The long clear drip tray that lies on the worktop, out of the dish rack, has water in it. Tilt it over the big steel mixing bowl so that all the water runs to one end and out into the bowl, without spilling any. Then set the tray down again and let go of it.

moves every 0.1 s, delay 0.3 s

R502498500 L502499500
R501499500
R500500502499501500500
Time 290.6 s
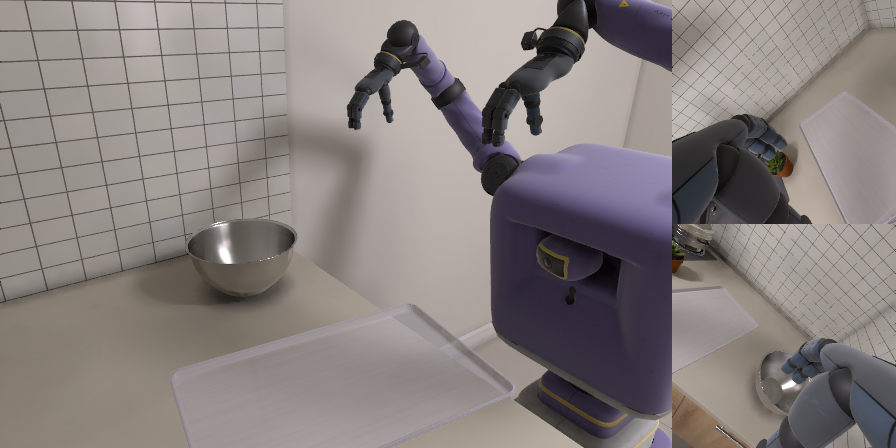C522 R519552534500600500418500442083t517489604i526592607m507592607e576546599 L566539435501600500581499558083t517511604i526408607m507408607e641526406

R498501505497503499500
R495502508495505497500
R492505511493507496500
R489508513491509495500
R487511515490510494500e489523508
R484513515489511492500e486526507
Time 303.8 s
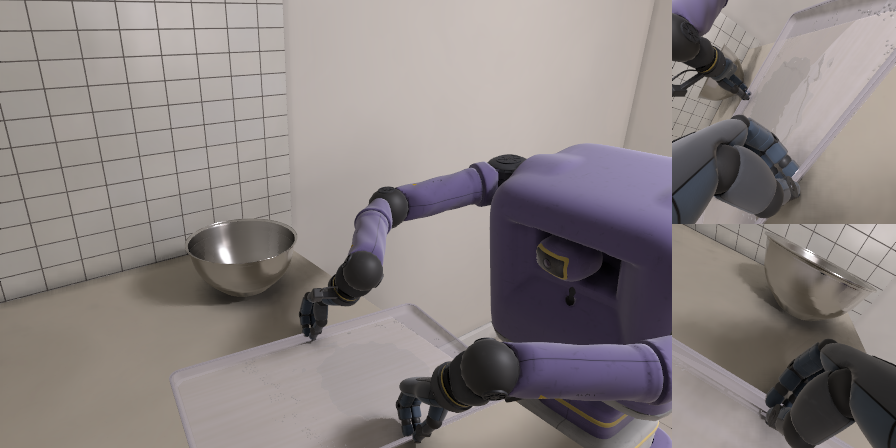C522 R486643460476596488455500589000t518529604i526542605m507542605e529598517 L529644394476596488545500411000t517466605i526454605m507454605e620600382

R502495500499499502500 L502495502499501503500
R502494500499499502500
R502494500499500502500 L501496502499500502500
R502495500499500502500 L501496501
R502495500 L502496501499500501500
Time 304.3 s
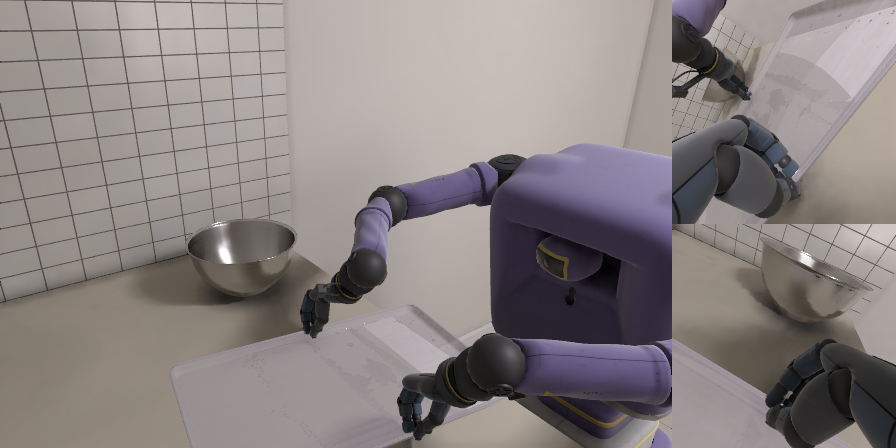C522 R486641460473595486455500589000t518529604i526542605m507542605e529598518 L529643394472595486545500411000t517467605i526454605m507454605e622600380

hold
hold
L501498501
hold
hold
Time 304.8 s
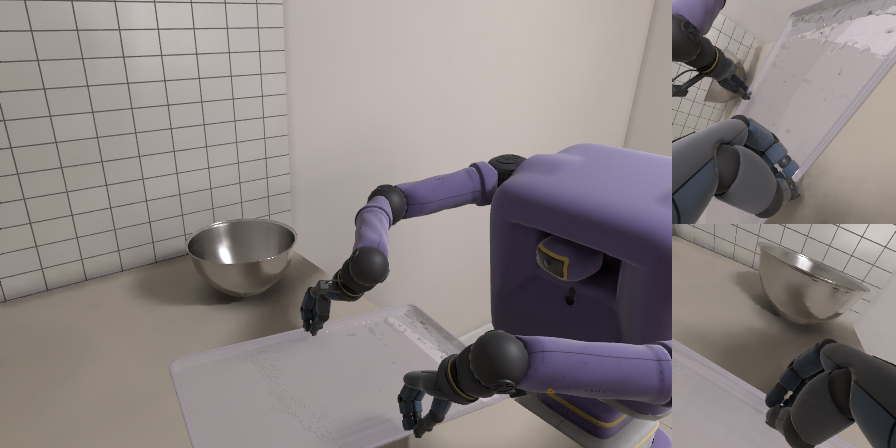C522 R486640460471595485455500589000t518529604i526542605m507542605e528598519 L529642394471595485545500411000t517466605i526454605m507454605e623600379

hold
hold
hold
hold
Rt503530484i500478483m500488492
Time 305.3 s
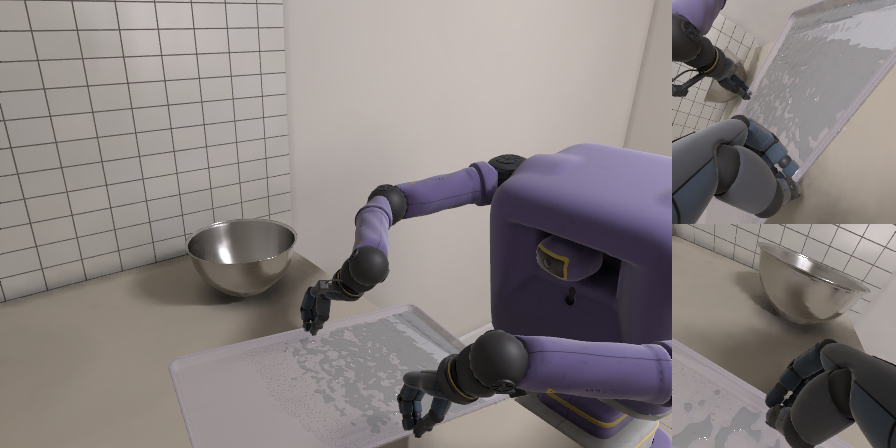C522 R486640460471595485455500589000t518529604i526542605m507542605e528598519 L529642394471595485545500411000t517466605i526454605m507454605e623600379

hold
hold
hold
hold
R501496500 L501496501
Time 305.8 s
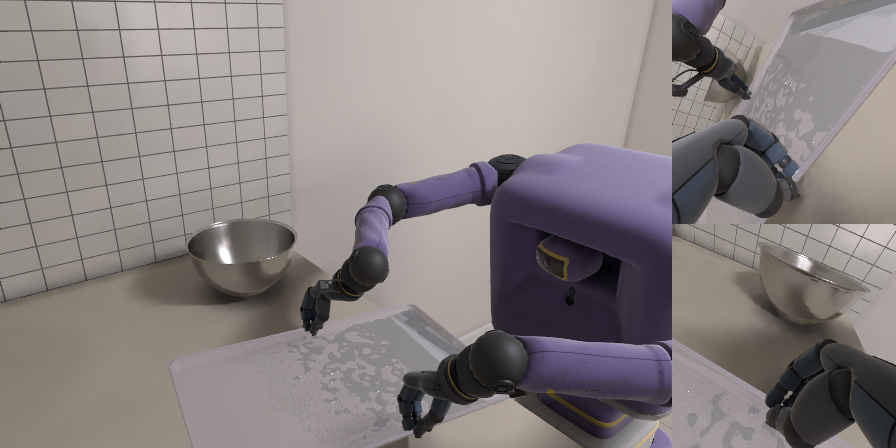C522 R486640460471595485455500589000t518529604i526542605m507542605e528598519 L529642394471595485545500411000t517467605i526454605m507454605e623600379

R501494500 L501494501
R502489500 L502489502
R502483500 L502484502
R501476500500499500500e500486497 L502476502500500499500e495485502
R499470500501498499500 L502469503501499498500
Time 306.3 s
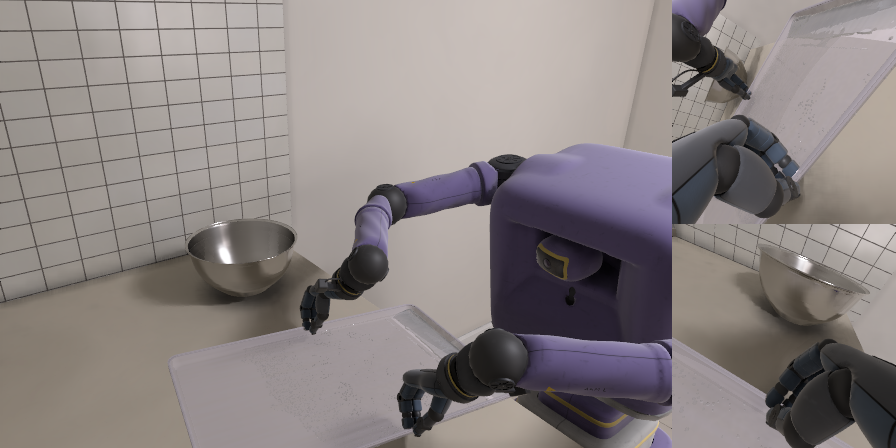C522 R486638460471595485455500589000t518529604i526542605m507542605e528597519 L529640394471595485545500411000t517466605i526454605m507454605e623599379

R498463500502498498500 L502463504502499498500
R497461500502498498500e502471494 L502461505502498498500
R496459500501497498500e503463495 L502459506501497498500
R495459500501496499500e505464497 L503458508501497499500
R495462501501495499500e506467497 L504462509501497500500
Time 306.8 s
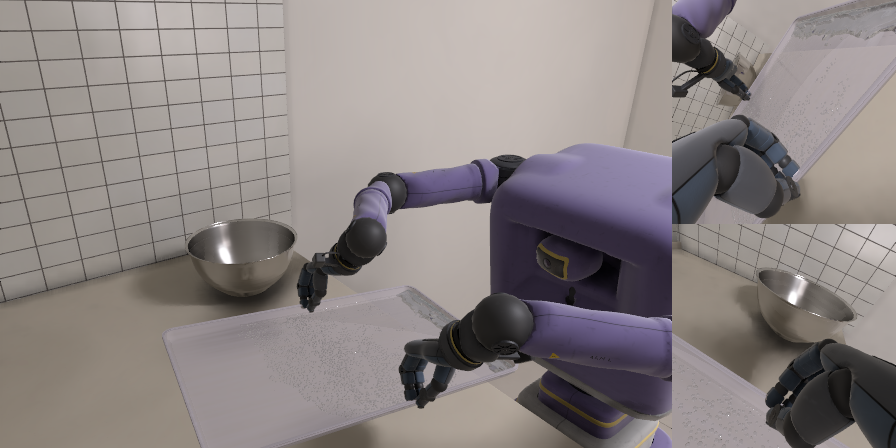C522 R485623460474596487453500588000t518529604i526542605m507542605e528586518 L529624395474596487547501412000t517466605i526454605m507454605e622590379

R495466500500496500500e506472495 L504467509501496500500
R495473500500497500500e506480496 L503472507501497500500
R497481500500497500500 L503479506501498501500
R499487501 L502487504
R501492500500498500500 L502492503500499500500
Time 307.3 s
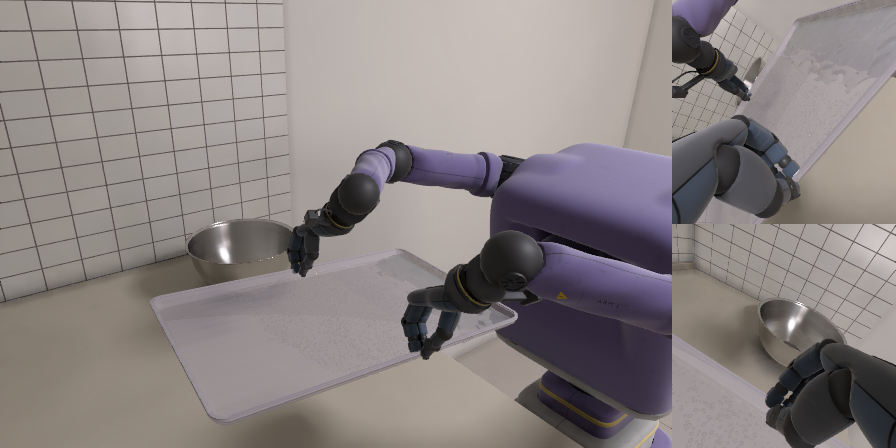C522 R481605460476596486447499585000t518529604i526542605m507542605e530570518 L530607398475596487553502415000t517466605i526454605m507454605e622581380

R501496500
hold
hold
Lt504466479m500510495
hold
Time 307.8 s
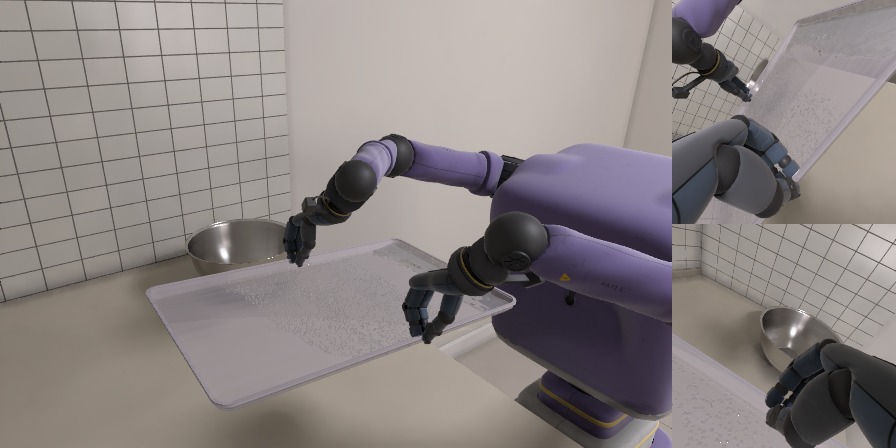C522 R480601460476596485445499584000t518529604i526542605m507542605e531568518 L531604399475596486555502416000t517466605i526454605m507454605e623579380

hold
hold
hold
hold
R502498501
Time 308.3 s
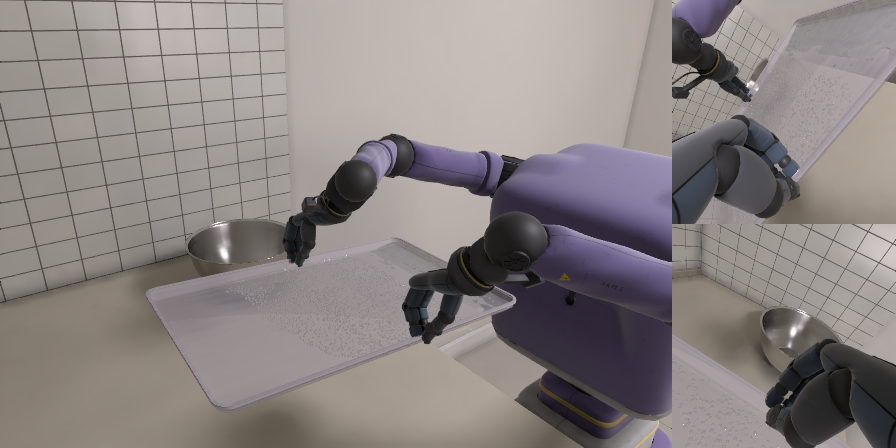C522 R480601460476596485445499584000t518529604i526542605m507542605e531568518 L531604399475596486555502416000t517466605i526454605m507454605e623579380

R501498501 L502497503501499500500
R500498501501498500500 L502497504
R499498500501497500500 L503498506500498500500
R497499501500497500500 L504498508500497501500
R496499501500495500500 L504497511501496501500
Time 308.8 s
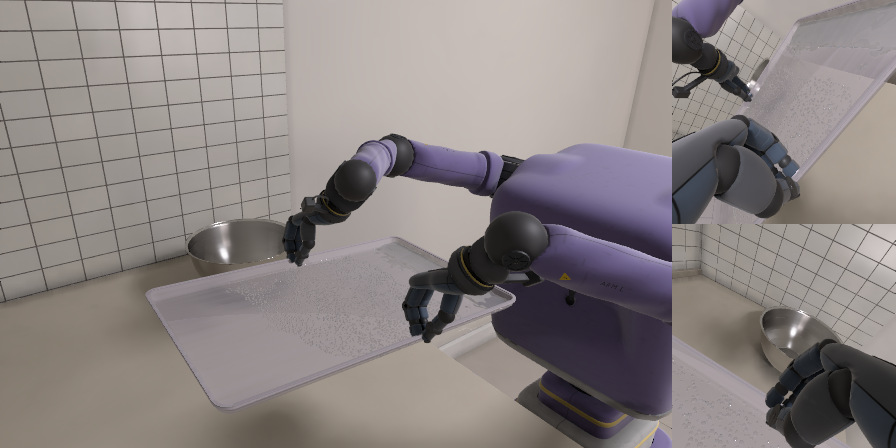C522 R480601460476596485445499583000t518529604i526542605m507542605e531568518 L531603400475596487555503417000t517466605i526454605m507454605e623579379

R494498502501494500500 L505498513502494501500
R492498501501492501500 L505498516502493501500
R491498501500491501500 L506498518502492501500
R489499501501490500500 L506497522502491501500e504494498
R488499500501489500500 L506497524502490501500e502490500
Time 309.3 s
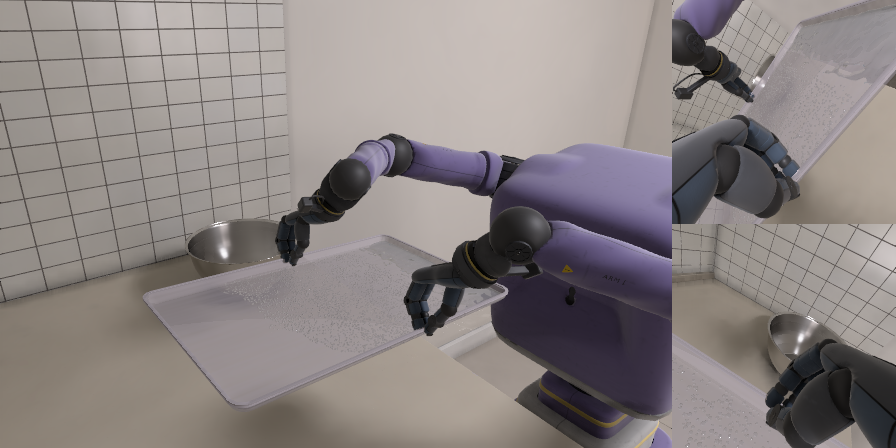C522 R476601460477596484437498577000t518530604i526542605m507542605e530568520 L532604405475596486563505423000t517466605i526454605m507454605e626579377

R487499500501488501500t504529485m500487492 L506497527502488502500
R487498500500487501500 L505497529502488502500
R487499499500486501500 L505497530502487502500
R487499498501486501500 L504498532502487503500
R488498498501486501500 L503497533502486503500
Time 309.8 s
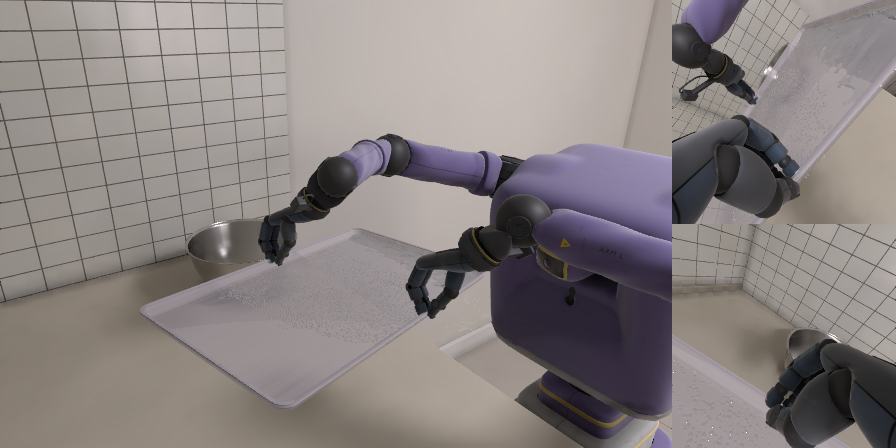C522 R468601460481596480422497563000t518529604i526542605m507542605e529569523 L535603418476596484577509437000t517466605i526454605m507454605e628574376

R489498497501485501500 L502497534502486503500
R490498496500485501500 L501497534502486503500
R491498496500485501500 L500497533502486503500
R492499496500486501500e500502499 L499497532502486503500e482489524
R493499495500487502500 L498497531501487503500
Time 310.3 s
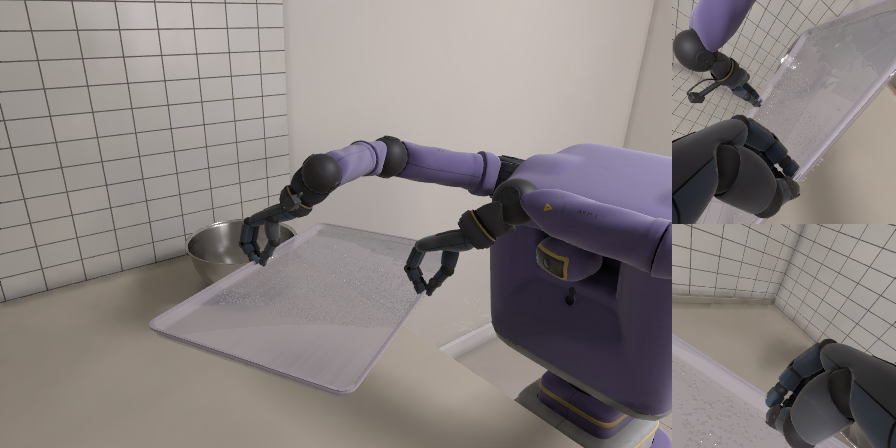C522 R461601459485596477409495541000t518530604i526542605m507542605e528571526 L536604435477595480590514460000t517466605i526454605m507454605e623568383

R495497495500487502500 L498497529501488503500
R496498496500488501500 L497497526501489503500
R497498496500489501500 L496497523501490503500
R498498496500491501500 L497498520501490503500
R499498497500492501500 L497497516500492503500
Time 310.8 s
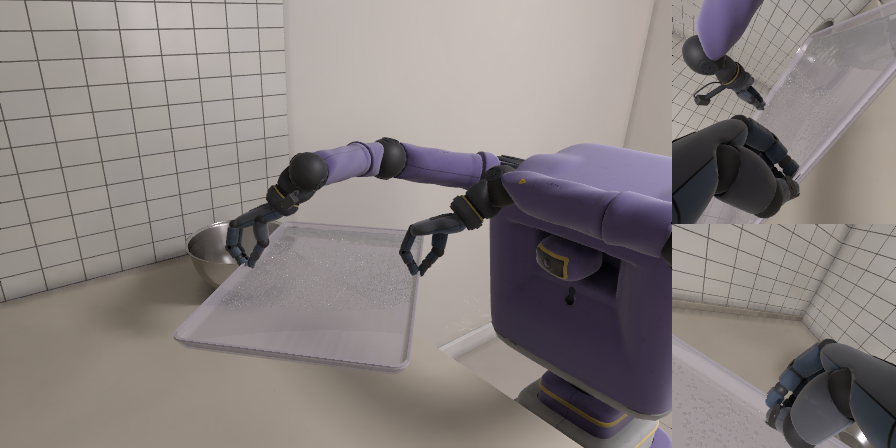C522 R456601456489596474402494520000t518529604i526542605m507542605e528572526 L535604450477595477596518480000t517466605i526454605m507454605e615564393

R500499497501493501500 L498497514500493502500t504467480i500522485
R501499498500495501500 L498497511500494502500
R501498499500496501500 L498497508501496501500
R501498500500497500500 L499497505501497501500
R502498499500497500500 L500498503
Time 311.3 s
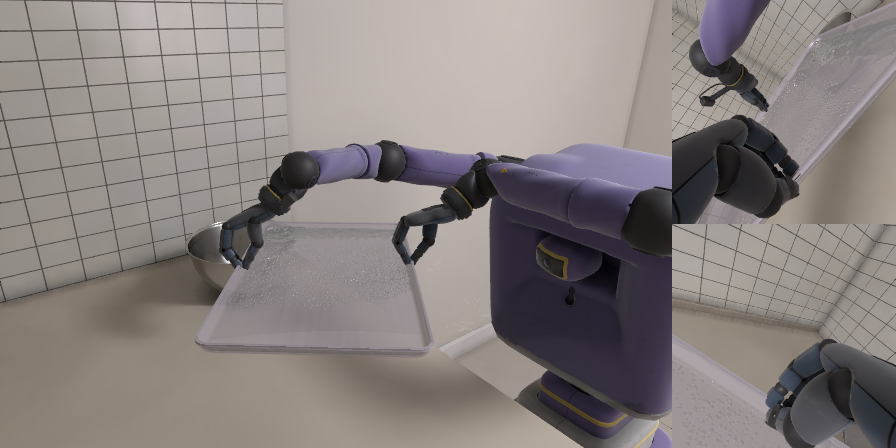C522 R454601454492596473400493505000t518529604i526542605m507542605e528574526 L533604460478594474597522495000t517466605i526454606m507454606e609563406

L500498501
Ri500477482
hold
hold
hold
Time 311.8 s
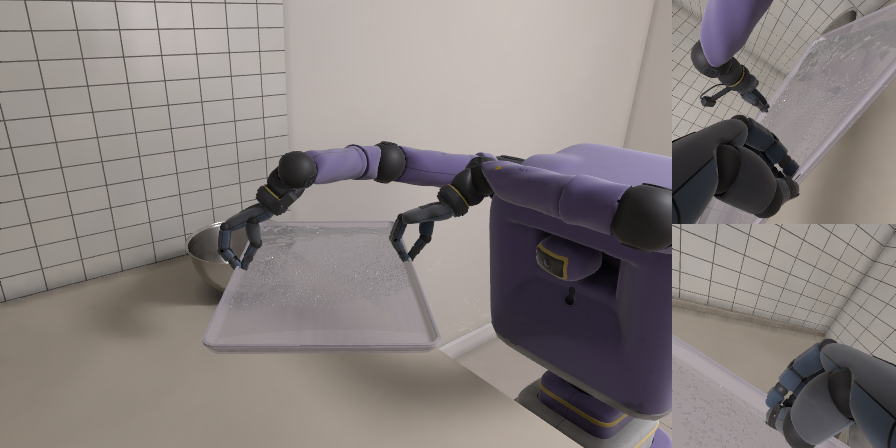C522 R454601454493596473400493500000t518529604i526542605m507542605e528574526 L533604462478594473597522498000t517466605i526454606m507454606e608563410

hold
hold
hold
hold
hold
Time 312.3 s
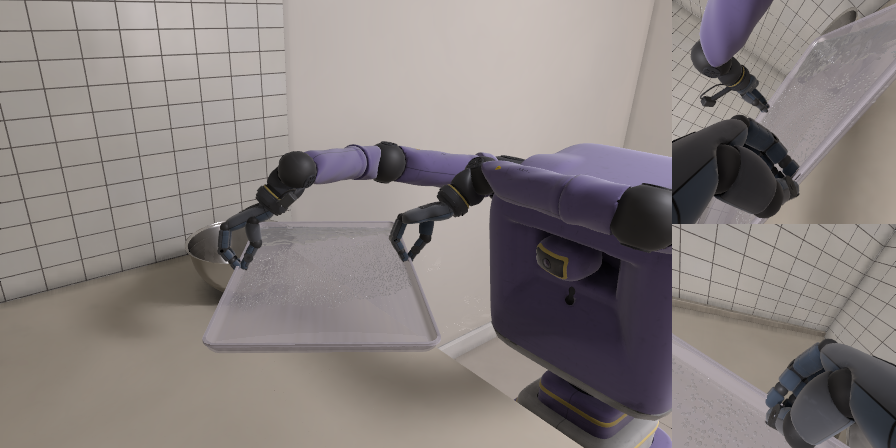C522 R454601454493596473400493501000t518529604i526542605m507542605e528574526 L533604462478594473597522498000t517466605i526454606m507454606e608563410

hold
hold
hold
hold
hold
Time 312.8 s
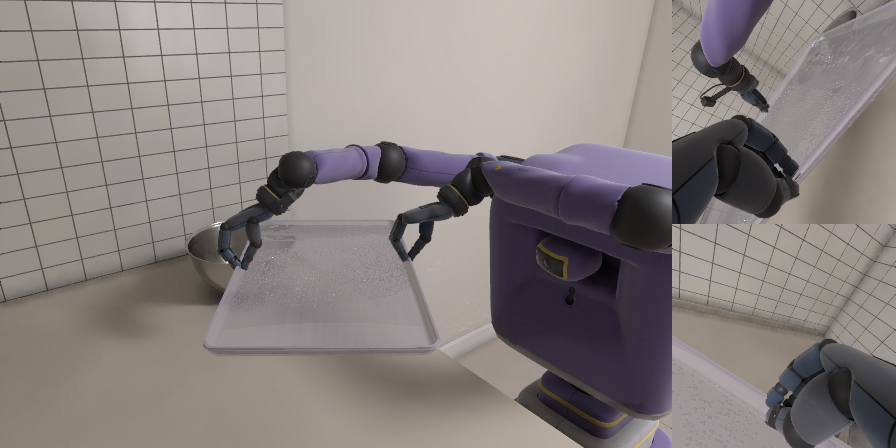C522 R454601454493596473400493501000t518529604i526542605m507542605e528574526 L533604462478594473597522498000t517466605i526454606m507454606e608563410

hold
hold
hold
hold
hold
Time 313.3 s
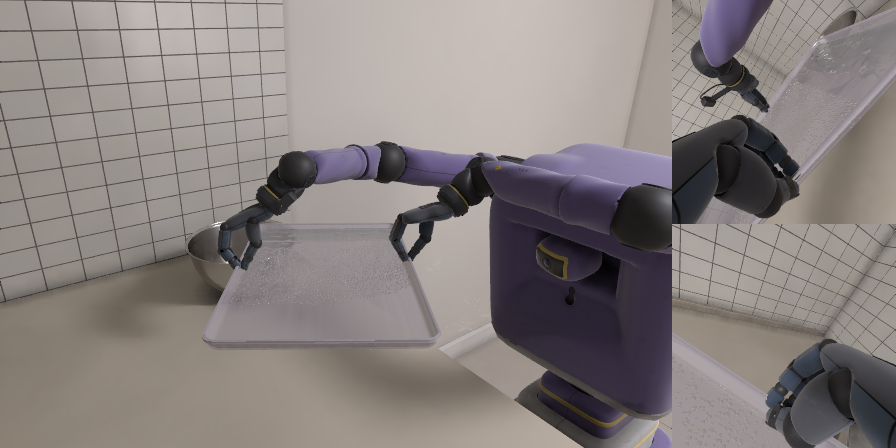C522 R454601454493596473400493501000t518529604i526542605m507542605e528574526 L533604462478594473597522498000t517466605i526454606m507454606e608563410

hold
hold
hold
Rt503529486m500486491
hold
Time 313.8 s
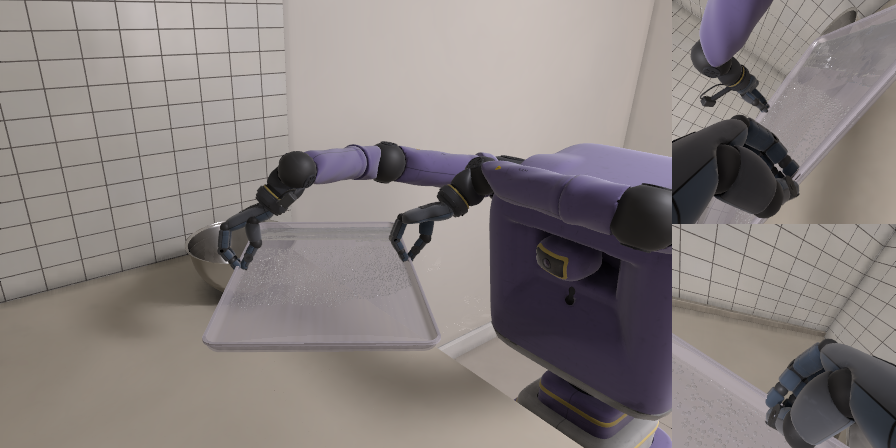C522 R454601454493596473400493501000t518529604i526542605m507542605e528574526 L532604462478594473597522498000t517466605i526454606m507454606e608563410

hold
hold
hold
hold
hold
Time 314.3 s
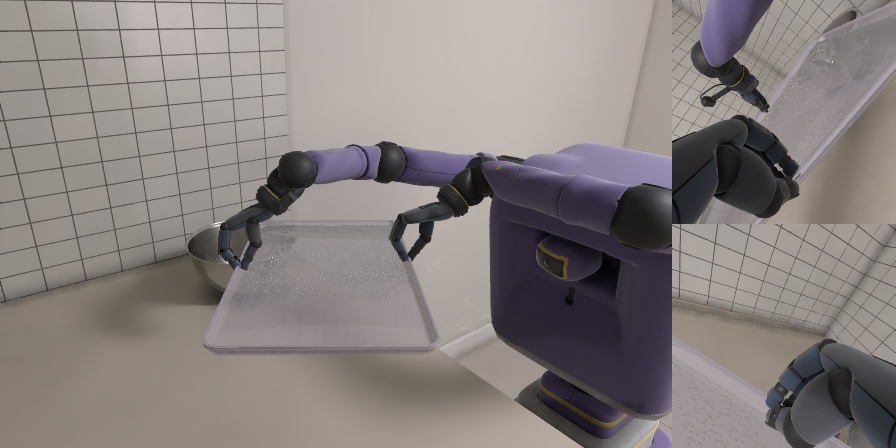C522 R454601454493596473400493501000t518529604i526542605m507542605e528574526 L532604462478594473597522498000t517466605i526454606m507454606e608563410

hold
hold
hold
hold
Lt504468481
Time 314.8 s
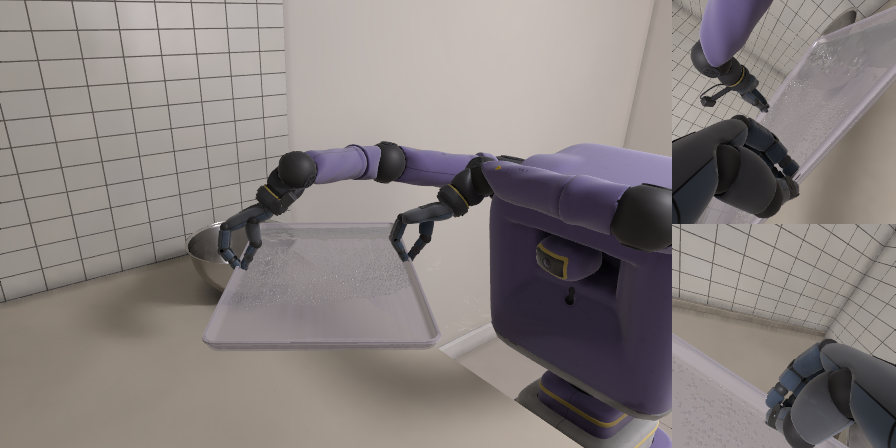C522 R454601454493596473400493501000t518529604i526542605m507542605e528574526 L532604462478594473597522498000t517466605i526454606m507454606e608563410

hold
hold
hold
hold
hold
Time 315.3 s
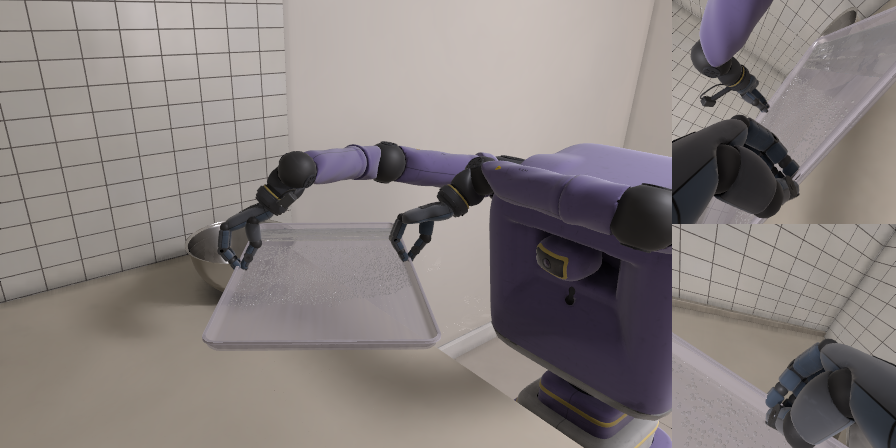C522 R454601454493596473400493501000t518529604i526542605m507542605e528574526 L532604462478594473597522498000t517466605i526454606m507454606e608563410

hold
hold
hold
hold
hold
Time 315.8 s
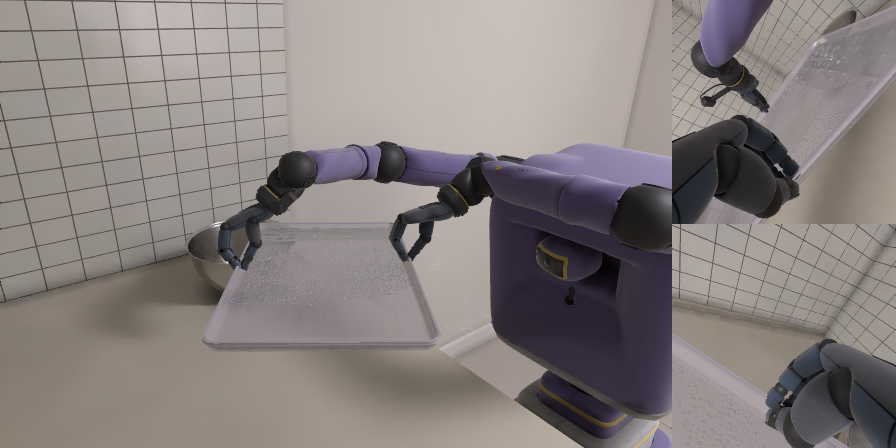C522 R454601454493596473400493501000t518529604i526542605m507542605e528574526 L533604462478594473597522498000t517466605i526454606m507454606e608563410

hold
hold
hold
L501496499500499500500
L501496500
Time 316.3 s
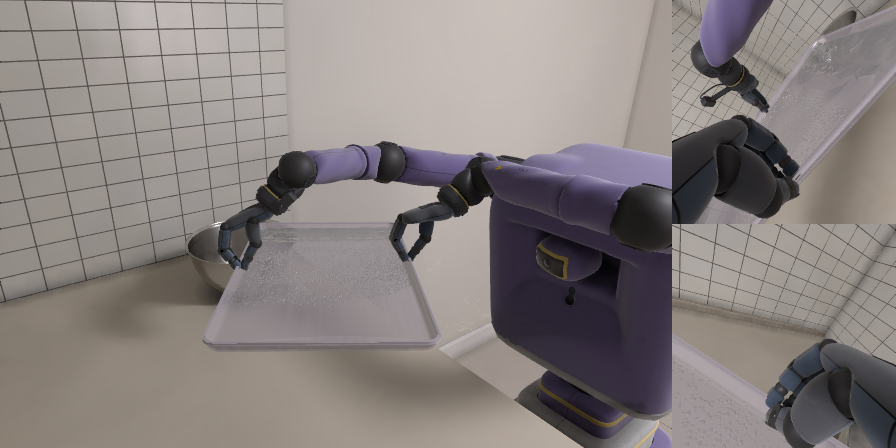C522 R454601454493596473400493501000t518529604i526542605m507542605e528574526 L533604462478594473597522498000t517466605i526454606m507454606e608563410

R503499501500500499500 L501495500500500500500
R504499501 L502494500500500499500
R504499500500499499500 L502494500
R503498501500499499500 L501494500
R503498501 L501493500500499500500
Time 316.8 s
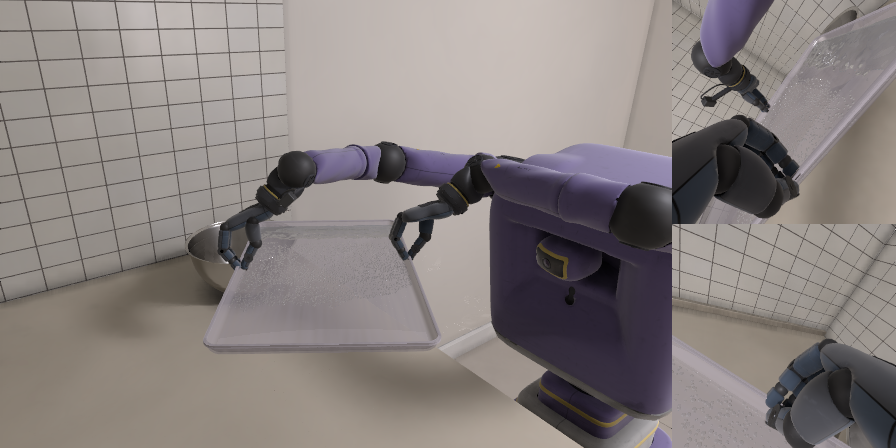C522 R454602454494596472400494501000t518529604i526542605m507542605e528574526 L533603463479594473598521499000t517466605i526454606m507454606e607562410

R503498501500500499500 L502493500500499499500
L502494500i500523484m500511494e501496502
R503498501500499499500 L501494499
R503497501500499499500 L502493499499500500500
R503497501499500499500 L502493500
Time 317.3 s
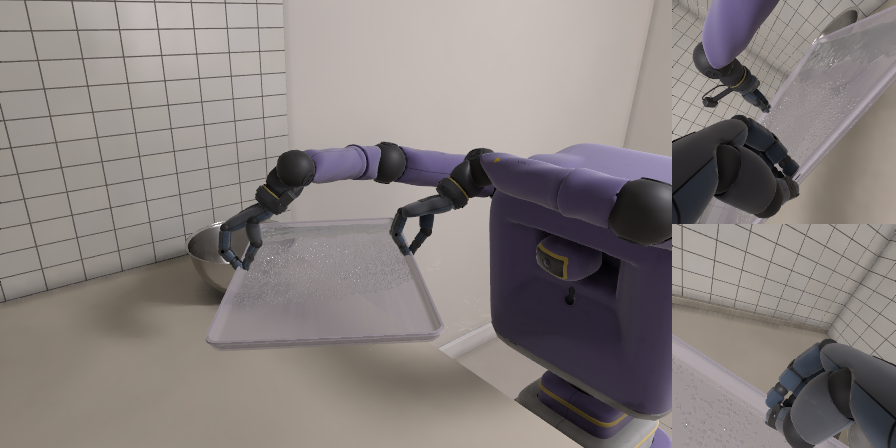C522 R454602454496596472400496500000t518529604i526541605m507541605e528574525 L533600463481594472598520500000t517466605i526454606m507454606e608561412

R503496501 L501493500499500500500
R503496501499500500500 L501493500
R503495500499499499500 L502493500499500500500
R503495500499499499500 L502493500
R503495501498500500500 L502492500499500500500
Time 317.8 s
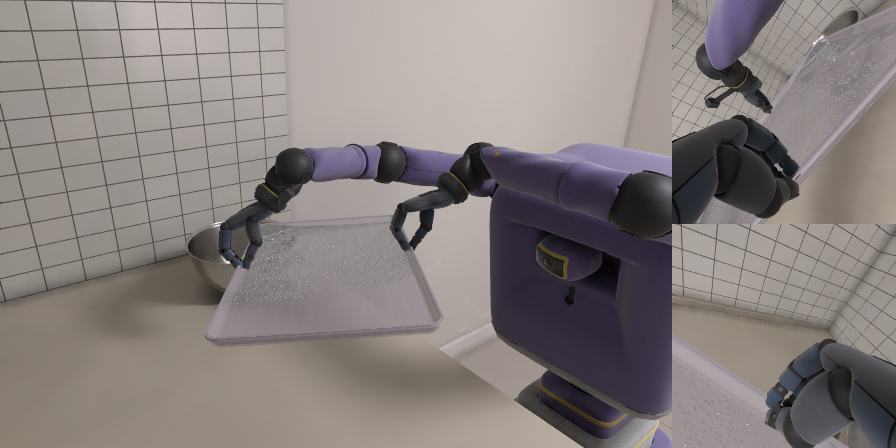C522 R455601454498596471400498500000t518529604i526542605m507542605e528574525 L533598463482594471598519499000t517466605i526454606m507454606e608559413

R503495502498500500500 L502492500498500501500
R503495502498500500500 L501493501498500501500
R503495501498500500500 L501493500498500500500
R502495500498500500500 L501493499498500500500
R503494500498500500500 L502493499498500501500
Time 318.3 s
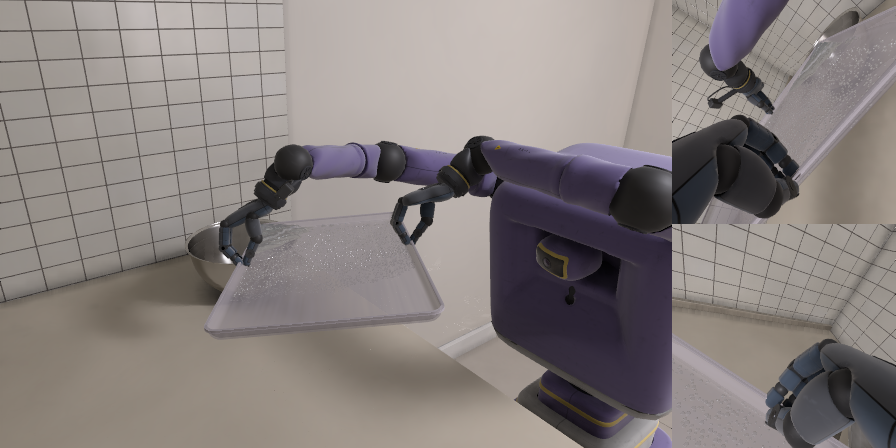C522 R455600454500595468400500500000t518529604i526542605m507542605e528574526 L533595463482593468598519498000t516466605i526454606m507454606e608557414

R503495500498500500500 L502493500498500501500
R503495501498500500500 L502492500
R502495501498500499500 L501493500499500501500
R502494501i500476481 L501493500498501501500
R502495501498500500500 L501493500498501501500
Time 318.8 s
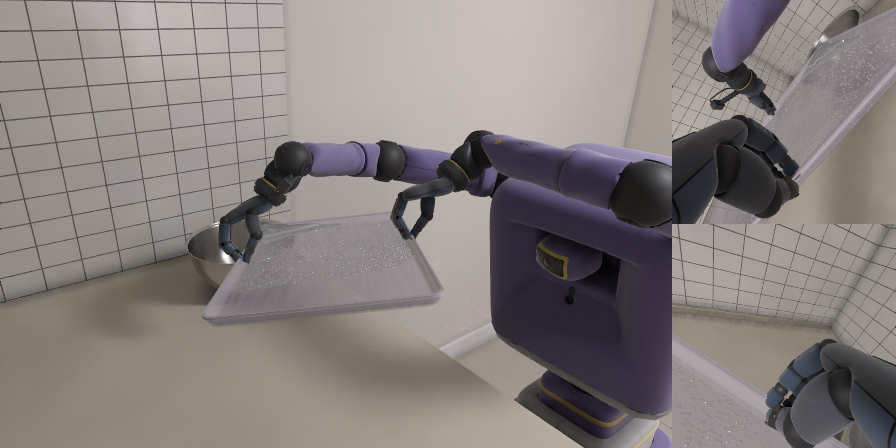C522 R455598454501593464400501501000t518529604i526542605m507541605e528574527 L533592463481592465598519497000t516466604i526454606m507454606e609556415

R502495501 L502493500498500501500
R502495501498500500500 L501493500498500501500
R502494501498500500500 L501492500
R502494502498500500500 L501492499498501501500
R502493502497501500500 L501491499497501501500
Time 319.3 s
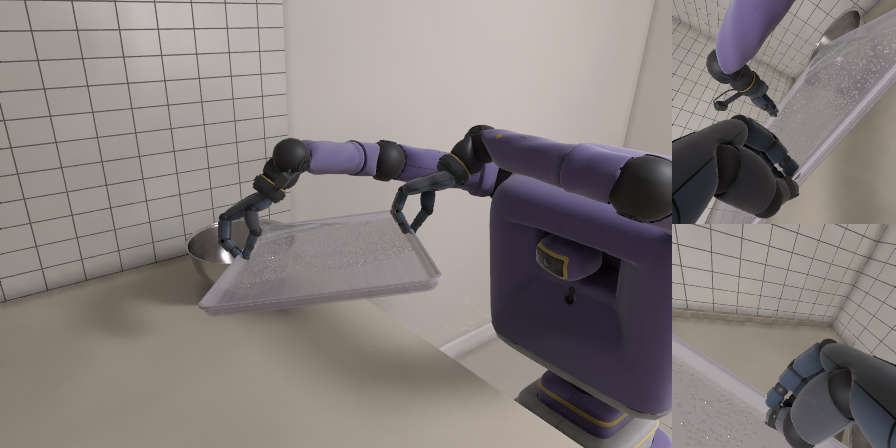C522 R455597455503592461400503501000t518529604i526541605m507541605e528573527 L533589463480590461598520495000t516466604i526454606m507453606e609554417

R502493502497501500500 L501491499497501501500t505469482i500523483
R502493501497500500500 L501491500498501501500
R502493501497500500500 L501491500498501502500
R501494502497501500500 L501491499498501502500
R501492502497502500500 L500489499497502501500
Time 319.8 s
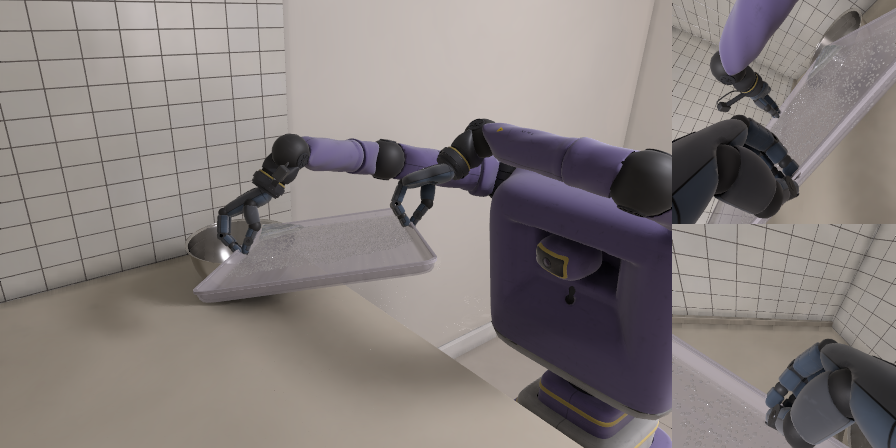C522 R454594455503590457400505502000t518529604i526542605m507541605e527573529 L533586463479588458598520492000t516466604i526454606m507453606e610553417

R500491503496502500500 L499487499496502501500
R499490504495502500500 L499487499495502502500
R499490504495502500500 L498487499495503502500
R497488505494503500500 L497484498494504502500
R495485507492505500500 L495480497493505501500e503493506
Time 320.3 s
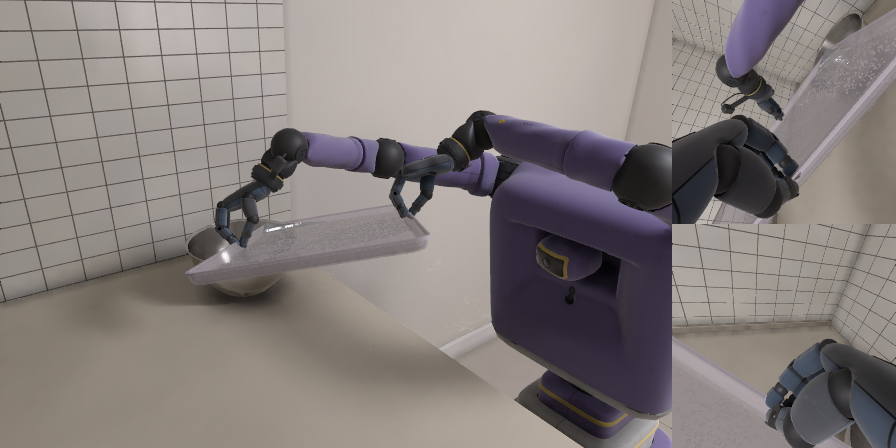C522 R453591456503587451400507505000t518529604i526542605m507542605e527573530 L531581463475585453597521487000t516466604i526453606m507453606e610550419

R491482511490507500500 L491477496490507500500e503493509
R487479515488509500500e501496503 L486474495488509500500e501496511
R483478519486511500500e500495504 L482474494487511501500
R481476523486512502500 L479474493486512502500
R482479524487513503500 L479478492487513502500
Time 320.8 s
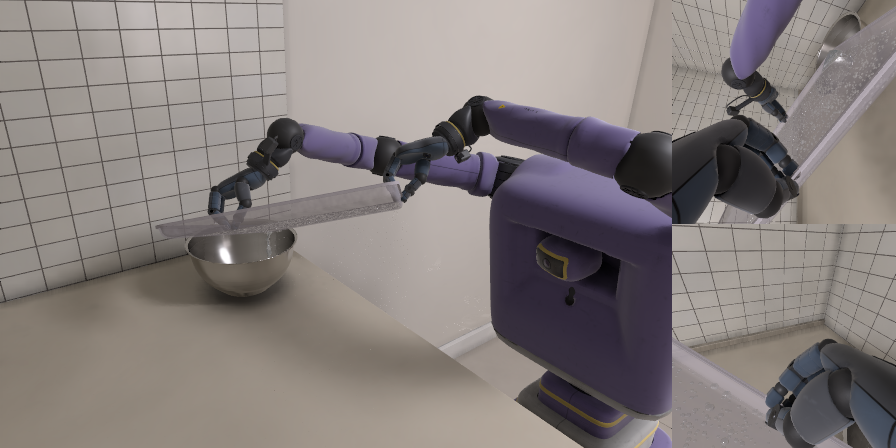C522 R449584460500579439401510513000t518529604i526542605m507542605e527572532 L527572461470578445595518474000t517466604i526453606m507453606e612547421

R484483523488513503500 L480483492489513502500
R489486519491511503500 L484487492491511503500
R494490513494508502500 L490491495494508503500
R498494507497504502500 L497494498
L501497499
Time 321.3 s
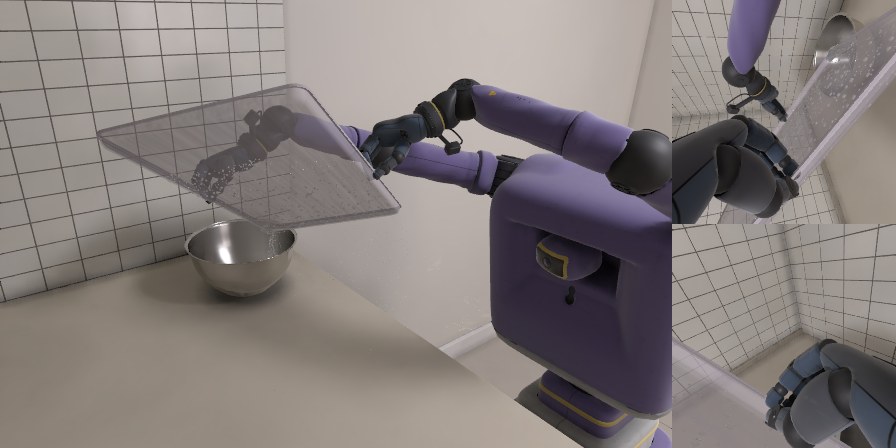C522 R438574472482563424407514533000t518529604i526542605m507542605e527570538 L514561457455563437586511449000t517465604i526453606m507453606e611548426

L502498500500500501500
hold
hold
Li500525482m500513493
hold
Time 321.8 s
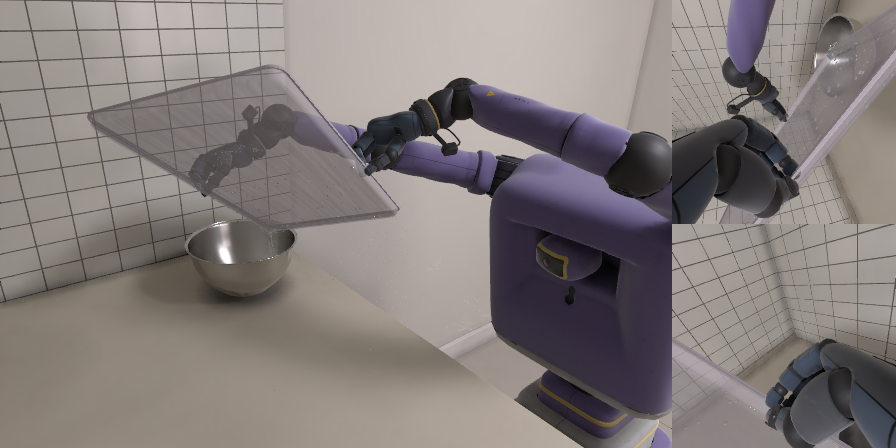C522 R436572474477559423408514538000t518529604i526542605m507542605e527571540 L512559456450560437582510444000t517465604i526453606m507453606e610549426

hold
Rt503528487i500476480m500485490
hold
R503498499 L503498499
hold
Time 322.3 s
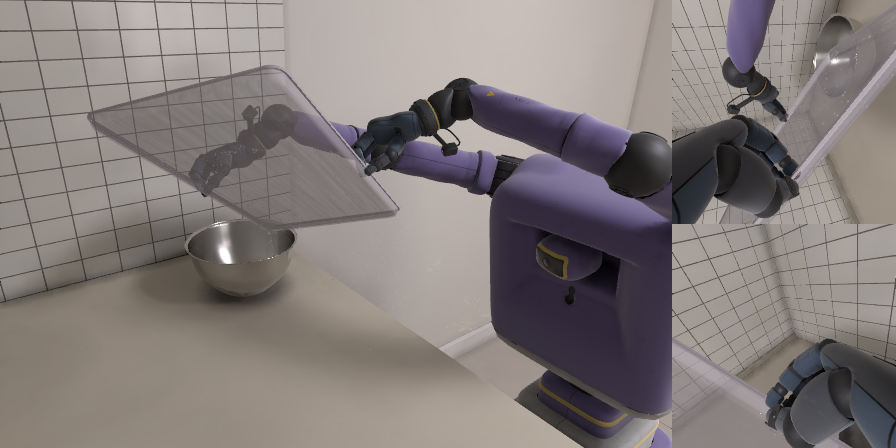C522 R436572474478560423408514538000t518529604i526542605m507542605e527571540 L512559456450560437582510444000t517465604i526453606m507453606e610549426

hold
hold
hold
hold
hold
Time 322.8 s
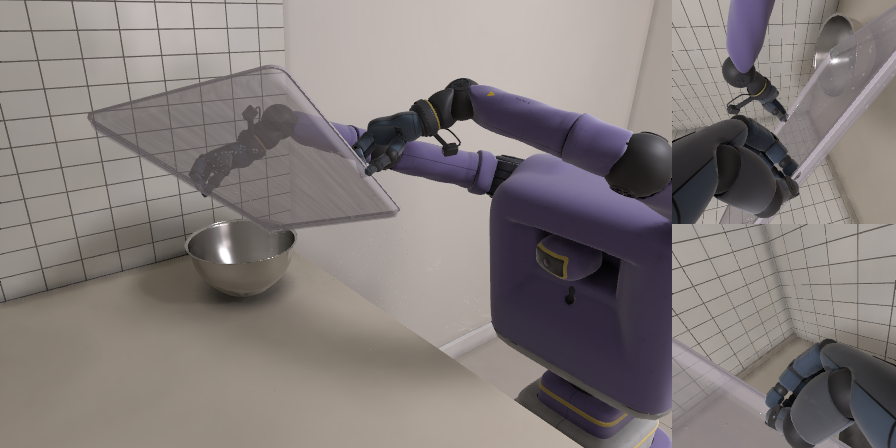C522 R436572474478560423408514538000t518529604i526542605m507541605e527571540 L512559456451560437582510444000t517465604i526453606m507453606e610549425

hold
L503498500500500502500
hold
Lt505470483
hold
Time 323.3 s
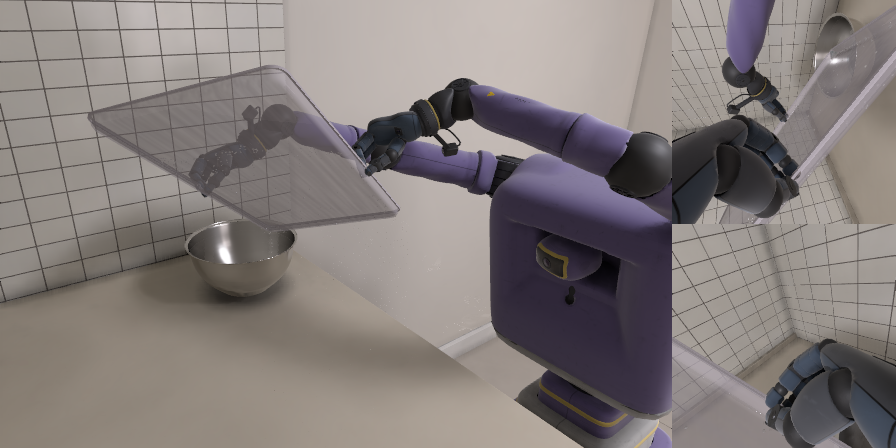C522 R436572474478560423408514538000t518529604i526541605m507541605e527571540 L512559456450560437582510444000t517465604i526453606m507453606e610549425

hold
hold
hold
hold
hold
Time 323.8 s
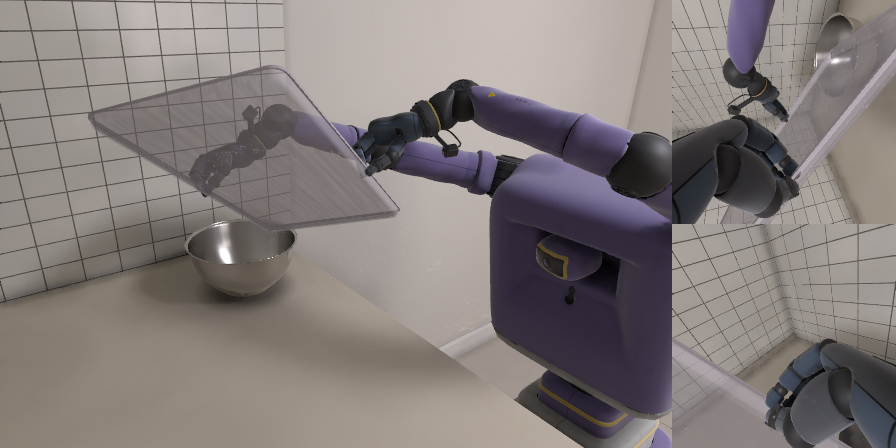C522 R436572474478560423408514538000t518529604i526541605m507541605e527571540 L512559456450560437582510444000t517465604i526453606m507453606e611548425

hold
hold
hold
hold
hold
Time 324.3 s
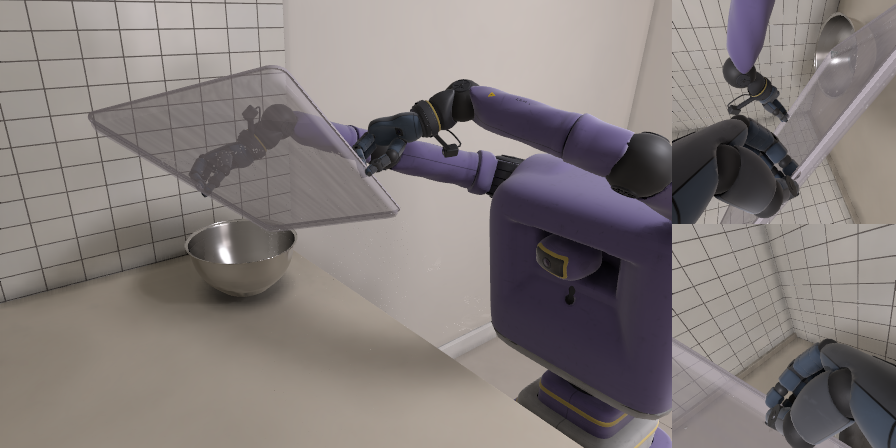C522 R436572474478560423408514538000t518529604i526541605m507541605e527571540 L512559456450560437582510444000t517465604i526453606m507453606e611548425

hold
hold
hold
hold
hold
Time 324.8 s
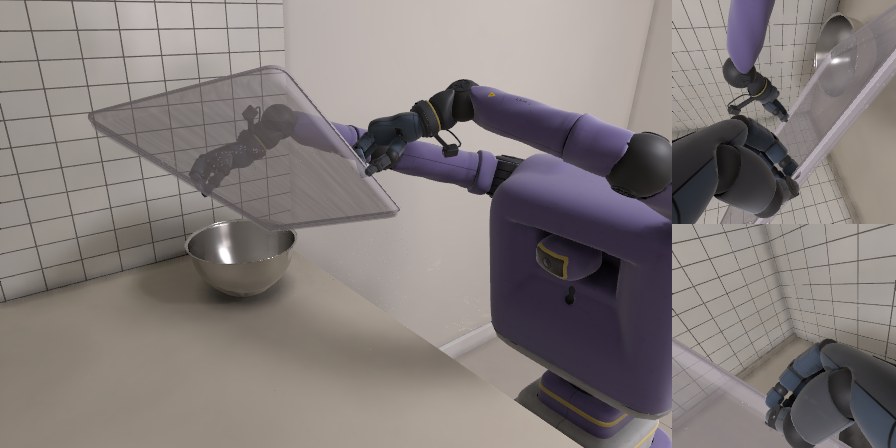C522 R436572474478560423408514538000t518529604i526541605m507541605e527571540 L512559456450560437582510444000t517465604i526453606m507453606e611548425

hold
hold
hold
hold
hold
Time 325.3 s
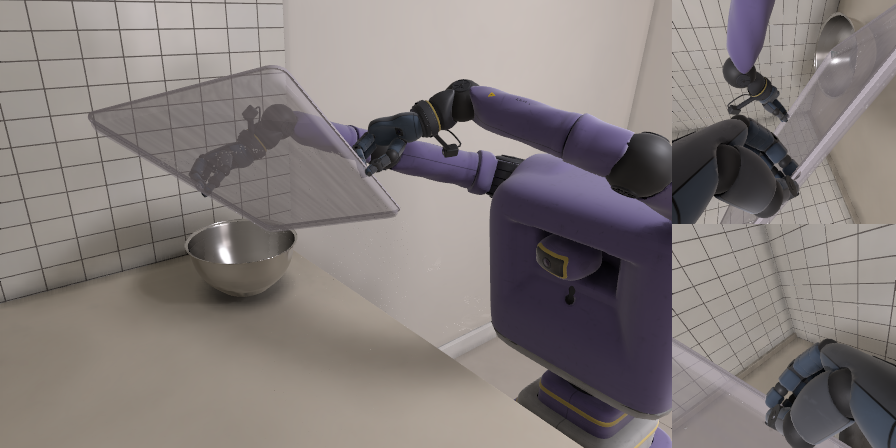C522 R436572474478560423408514538000t518529604i526541605m507541605e527571540 L512559456450560437582510444000t517465604i526453606m507453606e611548425

hold
hold
hold
hold
Lt506471484i500525481
